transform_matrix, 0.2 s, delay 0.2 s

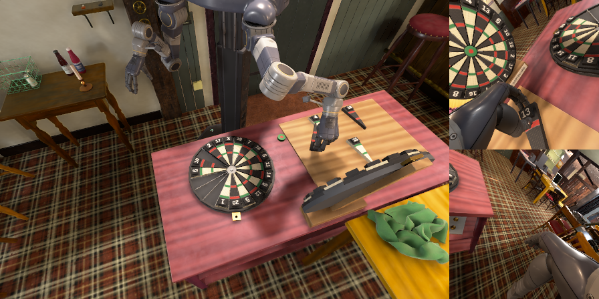R 335 -266 184, 0 0 -100, 100 0 0, 96, tips 15 -12 123, 21 106 124, 4 106 125, -13 107 122, -28 104 102. L 216 588 103, -1 0 -100, -94 -35 1, 21, tips 14 -29 124, 24 -64 125, 6 -65 124, -10 -43 56, -22 -42 51. Base. Camera 904 545 887, -49 -31 -82, -50 87 -3
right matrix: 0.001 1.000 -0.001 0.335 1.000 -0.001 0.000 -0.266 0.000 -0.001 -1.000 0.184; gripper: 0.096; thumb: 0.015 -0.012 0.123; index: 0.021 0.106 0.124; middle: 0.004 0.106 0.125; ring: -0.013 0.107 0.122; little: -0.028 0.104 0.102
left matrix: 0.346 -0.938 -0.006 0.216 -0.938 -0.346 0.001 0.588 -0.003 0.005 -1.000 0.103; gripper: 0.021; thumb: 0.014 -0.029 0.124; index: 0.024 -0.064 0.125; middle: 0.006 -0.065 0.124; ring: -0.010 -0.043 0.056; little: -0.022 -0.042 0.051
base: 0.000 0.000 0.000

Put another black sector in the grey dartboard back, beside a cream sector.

right matrix: 0.001 1.000 -0.002 0.335 1.000 -0.001 0.001 -0.266 0.001 -0.002 -1.000 0.184
left matrix: 0.147 -0.989 -0.002 0.311 -0.989 -0.147 0.000 0.520 0.000 0.002 -1.000 0.103; gripper: 0.006; thumb: 0.017 -0.049 0.118; index: 0.022 -0.051 0.121; middle: 0.005 -0.057 0.122; little: -0.021 -0.042 0.051
